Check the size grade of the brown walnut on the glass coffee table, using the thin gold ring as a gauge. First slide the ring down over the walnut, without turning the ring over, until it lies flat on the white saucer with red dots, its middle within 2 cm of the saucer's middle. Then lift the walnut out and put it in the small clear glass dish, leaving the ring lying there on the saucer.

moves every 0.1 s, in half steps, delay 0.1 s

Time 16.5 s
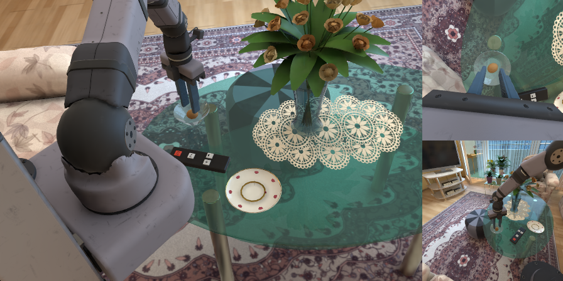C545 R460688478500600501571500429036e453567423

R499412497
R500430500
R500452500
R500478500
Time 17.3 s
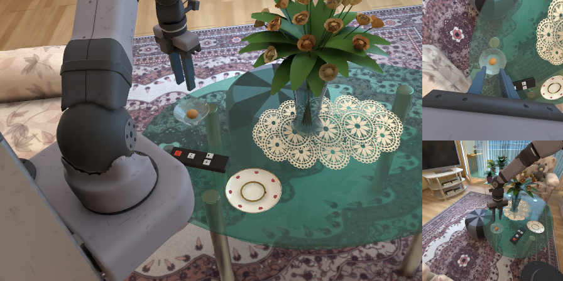C545 R460674478500600500570500429036e453557418

hold
hold
hold
hold
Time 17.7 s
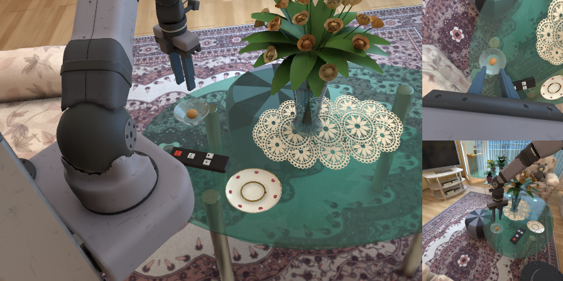C545 R460674478500600500570500429036e453557418

hold
hold
hold
hold
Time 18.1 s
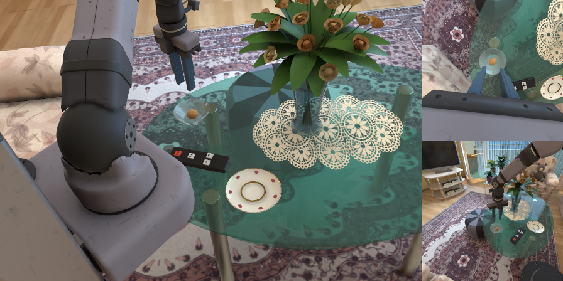C545 R460674478500600500570500429036e453557418

done
